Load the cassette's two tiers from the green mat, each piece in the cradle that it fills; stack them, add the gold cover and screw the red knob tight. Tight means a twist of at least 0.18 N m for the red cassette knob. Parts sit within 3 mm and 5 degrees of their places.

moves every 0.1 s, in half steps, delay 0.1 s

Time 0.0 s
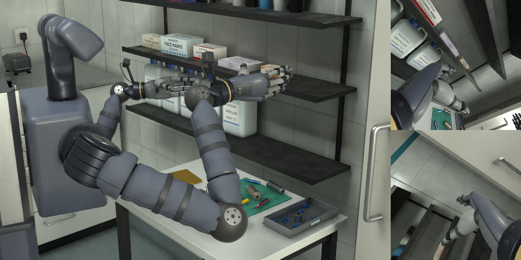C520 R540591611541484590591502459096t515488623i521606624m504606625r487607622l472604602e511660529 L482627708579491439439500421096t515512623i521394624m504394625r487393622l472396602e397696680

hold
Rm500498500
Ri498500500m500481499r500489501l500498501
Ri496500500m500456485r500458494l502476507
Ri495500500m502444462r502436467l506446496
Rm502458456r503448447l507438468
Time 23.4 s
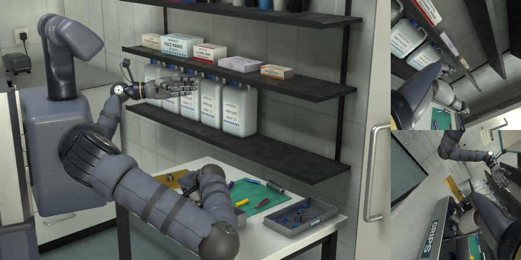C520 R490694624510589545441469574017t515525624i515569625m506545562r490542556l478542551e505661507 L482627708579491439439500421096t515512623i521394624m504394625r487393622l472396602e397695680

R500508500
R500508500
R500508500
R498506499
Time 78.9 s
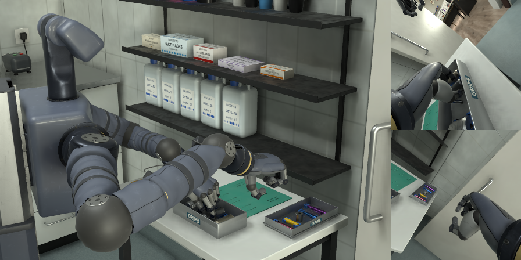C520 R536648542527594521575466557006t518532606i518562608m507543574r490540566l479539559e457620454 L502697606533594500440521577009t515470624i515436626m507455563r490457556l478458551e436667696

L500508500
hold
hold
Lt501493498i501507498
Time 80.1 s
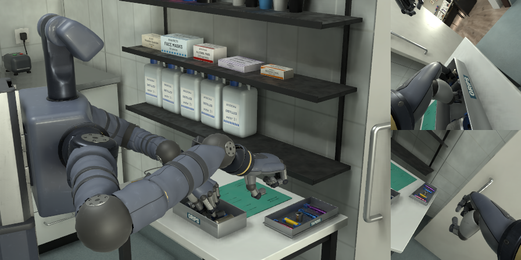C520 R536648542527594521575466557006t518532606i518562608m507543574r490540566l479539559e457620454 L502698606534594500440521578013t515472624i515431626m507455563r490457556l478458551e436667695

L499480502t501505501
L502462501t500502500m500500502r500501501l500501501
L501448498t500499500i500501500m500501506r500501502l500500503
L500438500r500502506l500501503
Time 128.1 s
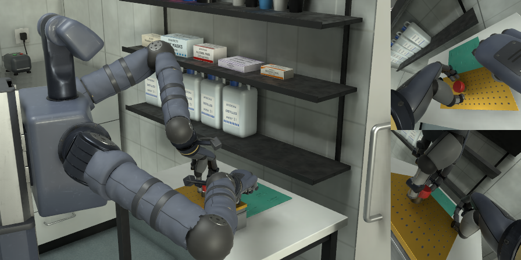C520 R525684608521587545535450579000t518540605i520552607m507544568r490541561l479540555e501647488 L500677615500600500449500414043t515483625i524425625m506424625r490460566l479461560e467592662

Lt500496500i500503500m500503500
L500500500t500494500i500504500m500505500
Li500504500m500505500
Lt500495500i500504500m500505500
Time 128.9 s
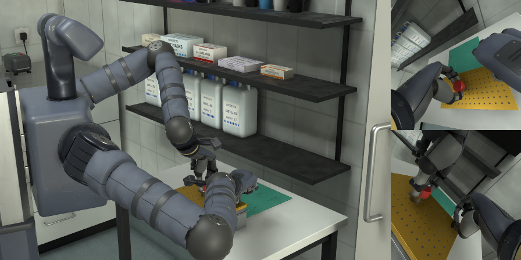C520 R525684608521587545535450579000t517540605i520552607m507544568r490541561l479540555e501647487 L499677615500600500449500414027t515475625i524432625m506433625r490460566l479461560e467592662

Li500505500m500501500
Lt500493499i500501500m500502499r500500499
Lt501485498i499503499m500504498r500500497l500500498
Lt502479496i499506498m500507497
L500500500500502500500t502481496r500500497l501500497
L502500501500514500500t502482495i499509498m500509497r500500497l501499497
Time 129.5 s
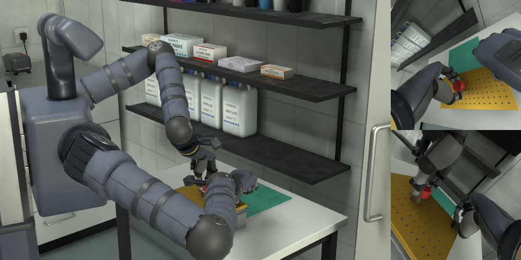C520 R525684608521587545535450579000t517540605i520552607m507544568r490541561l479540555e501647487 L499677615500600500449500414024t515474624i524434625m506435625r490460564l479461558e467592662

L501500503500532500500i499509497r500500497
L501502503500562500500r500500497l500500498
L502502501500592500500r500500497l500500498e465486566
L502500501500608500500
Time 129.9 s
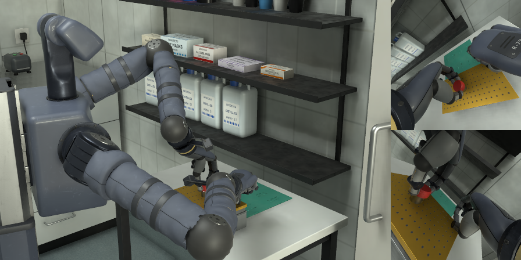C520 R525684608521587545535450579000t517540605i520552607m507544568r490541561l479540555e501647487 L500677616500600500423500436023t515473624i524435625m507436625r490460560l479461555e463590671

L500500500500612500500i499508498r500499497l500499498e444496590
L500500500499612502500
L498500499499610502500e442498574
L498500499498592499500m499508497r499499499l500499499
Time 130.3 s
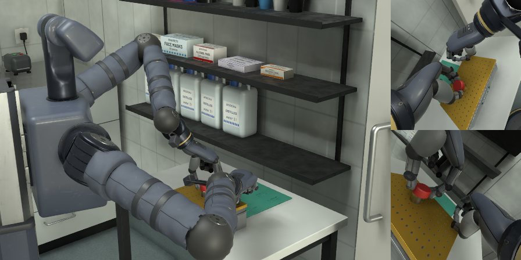C520 R525684608521587545535450579000t517540605i520552607m507544568r490541561l479540555e501647487 L500677616500600501401499514023t515473624i524434625m507436625r490459557l479460552e451590688

L498502499498570499500e471480518
L496502498499560502500
L496502498499556502500i498510497r500499499l500499499e492446467
L498500499499548502500e497466475
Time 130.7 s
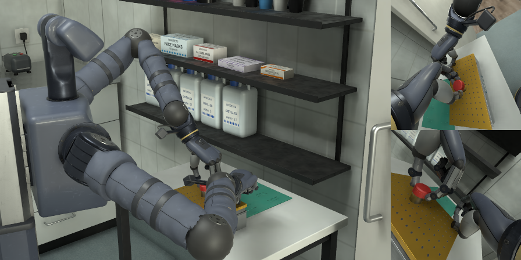C520 R525684608521587545535450579000t518540605i520552607m507544568r490541561l479540555e501647487 L500677616501600501419500558023t515472624i524433625m506436625r490459557l478459552e447586690

L500500500499538502500
L500500500499536502500e501568550
L497500501500538500500e503594557
L497500501500538500500e503594546
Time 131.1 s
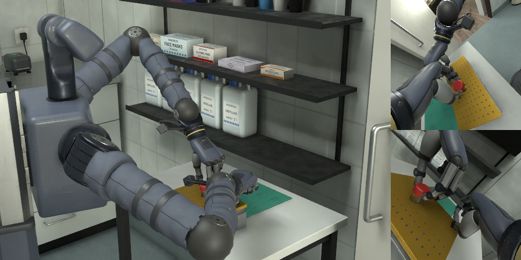C520 R525684608521587545535450579000t518540605i520552607m507544568r490541561l479540555e501647487 L500677615500600500441500581023t515473624i523434625m506436625r490458556l478458551e447588692

L497500501502540501500e504586534
L497500501502556501500
L497500501501574503500
L497500501499586502500e536568480
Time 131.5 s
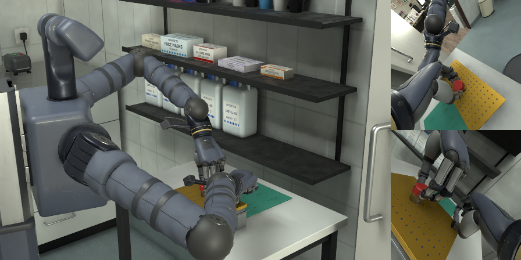C520 R525684608521587545535450579000t518540605i520552607m507544568r490541561l479540555e501647487 L500677615501600500471500596023t515472624i523433625m506436625r490458556l478458551e448607699

L497500501500598500500
L497500501502608501500e559536440
Ri500499499 L497500501502614501500
L497500501502614501500e563510413
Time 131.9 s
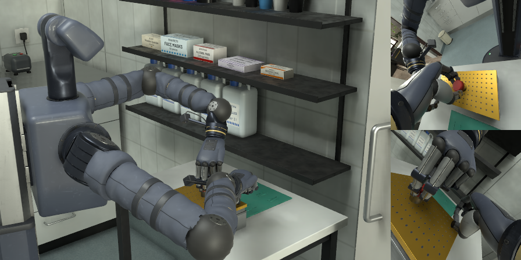C520 R525684608521587545535450579000t518540605i520552607m507544568r490541561l479540555e501647487 L500677615501600499539500592023t515472624i523433625m506435626r490458556l478458551e458620692

L497500503504614502500
L498500504504612500500e546490413
L498500504503612499500
L498498504503596499500e527476433
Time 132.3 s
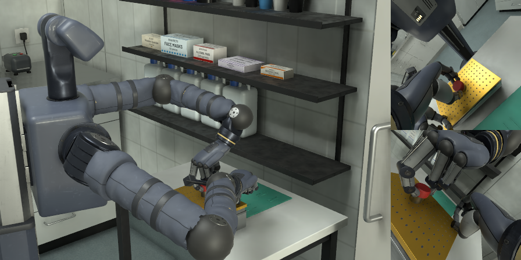C520 R525684608521587545535450579000t518540605i520552607m507544568r490541561l479540555e501647488 L500677615500600499595500532023t514473624i523434625m506436625r490458556l478458551e469621674

L500498504504552502500
L500498504503516499500
hold
hold
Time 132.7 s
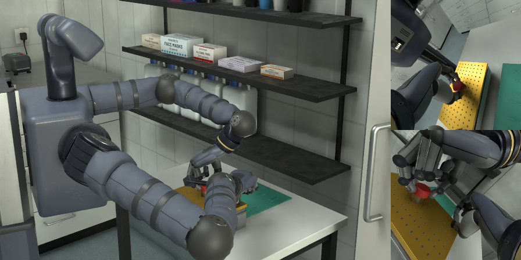C520 R525684608521587545535450579000t518541605i520552607m507544568r490541561l479540555e501647488 L499677615499600499599501489023t514473624i523434625m506436625r490458556l478458551e472618665

hold
Le501516503
Le500528504
Lt502487497i500506499m500506498r500499500e501526503
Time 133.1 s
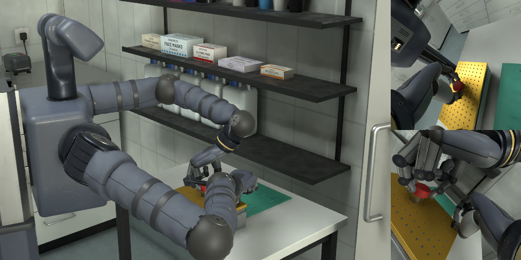C520 R525684608521587545535450579000t518541605i520552607m507544568r490541561l479540555e501647488 L499677615500600499599500488023t514473624i523434625m506436625r490458556l478458551e472620665

L500498504503498499500t501496499i500502499m500502499r500499500
Rt500499500 L502498505503496499500t500501500i500499500m500499500r500501500
Lt500502500i500497500m500498500r500501500
L502498505501494498500t500503500i500496500m500497500
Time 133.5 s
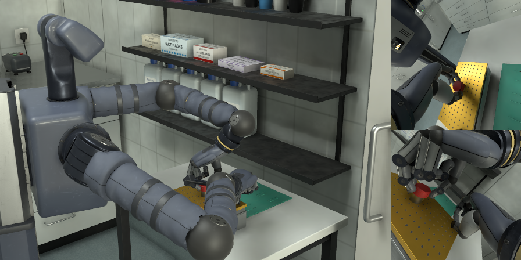C520 R525684608521587545535450579000t518540605i520552607m507544568r490541561l479540555e501647487 L499677615499600500599501489025t514475624i523434625m505435626r490457556l478458551e472623666

L502500505501482498500t501504500i500495500m500495500
L501500503501464498500t501507500i500493500m500489499r500502503l500501501
L500500500500432500500t501505500m501489499r500501506l501502505
L500500500500404500500m501494500r500501505l501503505e469512567
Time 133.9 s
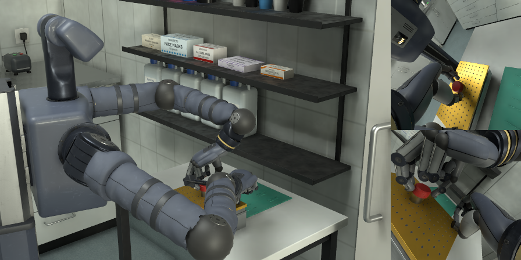C520 R525684608521587545535450579000t518540605i520552607m507544568r490541561l479540555e501647487 L500677616500600500600500509039t514481624i524427625m505427625r490459557l478459552e470625671

L501500503500390500500m501499500r500500503l501502505
L500500500498388499500m500502500r500500502l500501504e450502586
L500500500498388499500r500500502l500500503
L500500500498386499500r500500502e437490582
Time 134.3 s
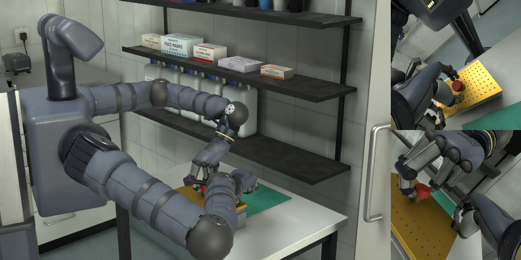C520 R525684609521587545535450579000t518540605i520552607m507544568r490541561l479540555e501647487 L500677616500600501571500571043t515482624i524425625m506423625r490460562l479461557e463626684

L500500500498386499500r500500502
Rt500500501i500498499 L500498500499392497500r500500502e438462561
L499498497499406497500r500500502l500500501
L499498497498418499500
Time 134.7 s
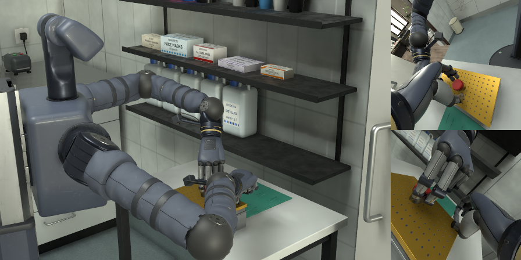C520 R525684609521587545535450579000t517540605i520552607m507544568r490541561l479540555e501647487 L500677616500600501496499600043t515483624i524425625m506424625r490460565l478461559e451621699

L500500500498424499500e479442509
L500500500498428499500
L498500499500432500500e496482500
L499500497500432500500e504518500
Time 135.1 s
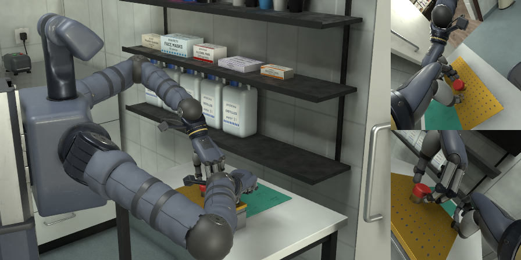C520 R525684608521587545535450579000t517540605i519552607m507544568r490541561l479540555e501647487 L500677616500600500437500578043t515483624i524425625m506424625r490460566l478461560e446610702

L502500501500426500500
L503498499498418499500
L503498499501410498500
L503500499500400500500
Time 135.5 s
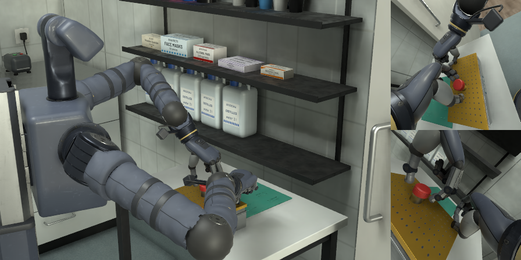C520 R525684609521587545535450579000t517540605i519552607m507544568r490541561l479540555e501647487 L500677616500600500405500532043t515483624i524425625m506424625r490460566l478461560e451613698

L503500499500392500500e569502426
L501500498502388501500
L501502498502388501500e567502404
L498502499502388501500e555472397
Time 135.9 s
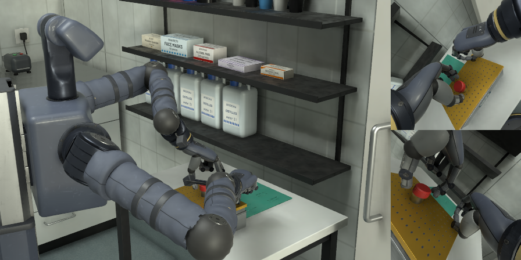C520 R525684608521587545535450579000t517540605i519552607m507544568r490541561l479540555e501647487 L500677616500600499407500464043t515483624i524425625m506424625r490460566l478461560e461614686

L499500502504402502500e538444407
L500498500504442502500
hold
hold
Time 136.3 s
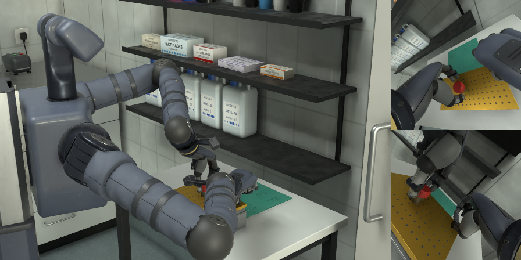C520 R525684608521587545535450579000t518540605i519552607m507544568r490541561l479540555e501647488 L500677616501600500448501415043t515483624i524425625m506424625r490460566l478461560e469608669

L499500502499500502500
hold
Lt500495500i500504500m500505500
hold
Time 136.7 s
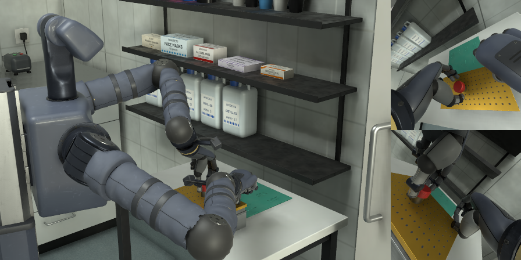C520 R525684608521587545535450579000t517540605i519552607m507544568r490541561l479540555e501647487 L500677616500600500449500414043t515482624i524425625m506424625r490460566l478461560e469608669

Lt500495500
Lt500496500i500504500m500505500
Lt500496500
Lt500501500i500504500m500505500
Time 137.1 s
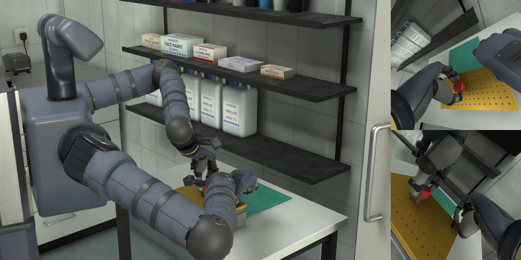C520 R525684608521587545535450579000t517540605i519552607m507544568r490541561l479540555e501647487 L500677616500600500449500414032t515477625i524430625m506431625r490460566l478461560e469608669

Lt500501500i500504500m500505500
Lm500505500
Li500504500m500505500
Lm501500500
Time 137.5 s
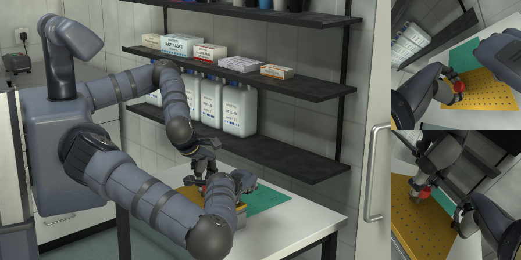C520 R525684608521587545535450579000t517540605i519552607m507544568r490541561l479540555e501647487 L500677616500600500449500414028t515478625i524434625m506436625r490460566l478461560e469608669

Li500504501m500499500
Lt501493499i500501500m500503499
Lt501487498i499504499m499507498r500500498l501500498
Lt501486497i499504498r500500497
L500502500500504500500t501486497i499506498m500508498l501499497
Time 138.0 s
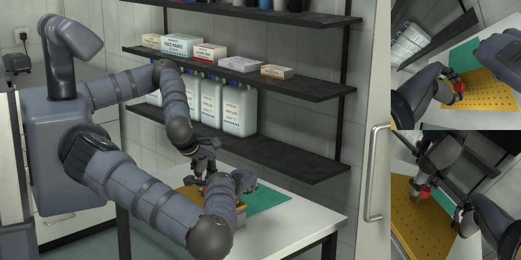C520 R525684608521587545535450579000t517540605i519552607m507544568r490541561l479540555e501647487 L500677616500600500449500414026t515477625i524436626m506437625r490460566l478461560e469608669

L502502501500518500500r500500497l501500497e494488510
L502502501500540500500i499507498m500508497r500500497
L502502501500574500500t501485497r500500497l500500498
L502502501500600500500t500486497r500500497l500500498e456486577
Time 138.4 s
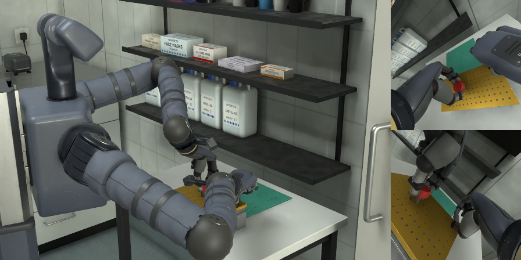C520 R525684608521587545535450579000t517540605i519552607m507544568r490541561l479540555e501647487 L500677616500600500431500427024t515476624i523436625m506438626r490460561l479461556e466605675

L500502500500610500500t500484496m500508497l500500498
L500502500500610500500t500482496i499508498m500508497r500499497l500499498e436494589
L497502501500612500500t500481495m500509496l500499498
L497502501498606499500l500499498e435498569
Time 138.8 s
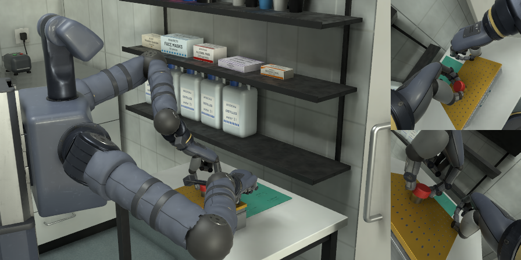C520 R525684608521587545535450579000t517540605i519552607m507544568r490541561l479540555e501647487 L500677616500600501400500499024t515475624i524436625m506438626r491460558l479460553e454604692

L497502501497590501500t500483495i499510497r499499499e454484540
L497502501499576502500m499511496l500499499
L497502501499568502500e481478510
L497502503499564502500t499484496r500499499l500499499
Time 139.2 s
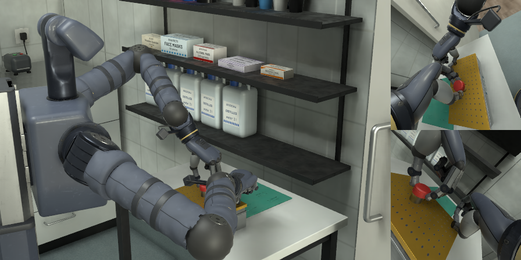C520 R525684608521587545535450579000t518540605i519552607m507544568r490541561l479540555e501647487 L500677616500600501416500555023t516474624i524435626m506437626r490459557l478459552e447601698

L498502504499560502500e495526513
L498502504499558502500e501562520
L498502504499560502500
L498502504499568502500
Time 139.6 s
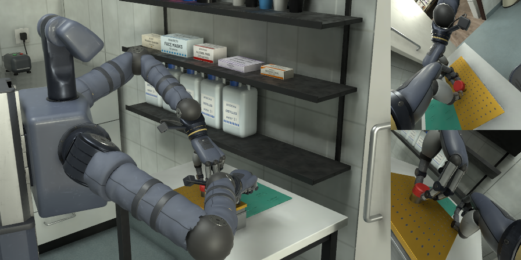C520 R525684608521587545535450579000t518540605i519552607m507544568r490541561l479540555e501647487 L500677615501600501454500589023t515474624i524435626m506437626r490458556l478458551e447609701

L497502503499578502500
L497502503501588503500
L498502504501600503500e555542449
L498502504500610504500
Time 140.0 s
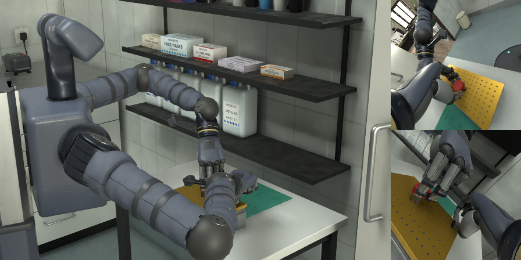C520 R525684608521587545535450579000t518540605i519552607m507544568r490541561l479540555e501647487 L500677615502600500503500600023t515473624i524435626m505437626r490458556l478458551e451619698

L498502504501614503500e565518420
L498500504501614503500
L498500506504612502500e555498412
L500500504504612502500
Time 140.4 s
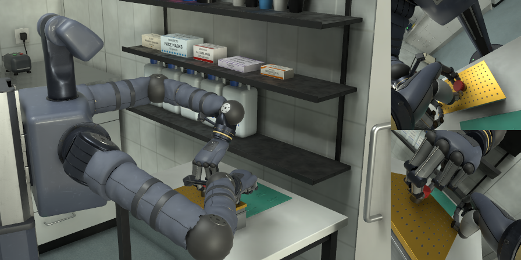C520 R525684608521587545535450579000t518540605i519552607m507544568r490541561l479540555e501647488 L500677615501600499575500566023t514474624i524435626m505437626r490458556l478458551e464624683

Rt500499500 L500500504504612502500e538472416
L500500504503592503500e525454433
L501500503504548502500
hold
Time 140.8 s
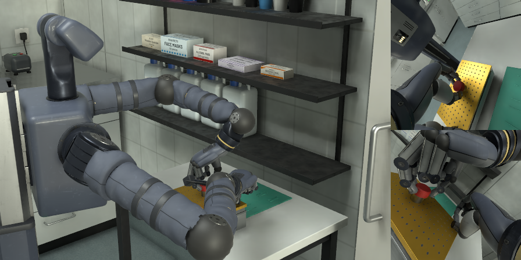C520 R525684608521587545535450579000t517540605i519552607m507544568r490541561l479540555e501647488 L500677615500600499600500495023t514474624i524435625m505437626r490458556l478458551e472619667

hold
L503500503502500501500
hold
hold
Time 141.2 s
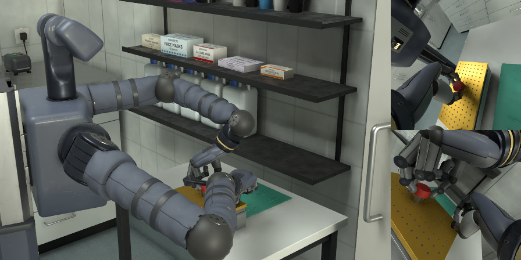C520 R525684608521587545535450579000t517540605i519552607m507544568r490541561l479540555e501647487 L500677615500600500599500489023t513474624i524435625m505437626r490458556l478458551e472618665

hold
Le498512504
L501500503e500528504
Lt501490498i499507498m500508497r500499500e500534504
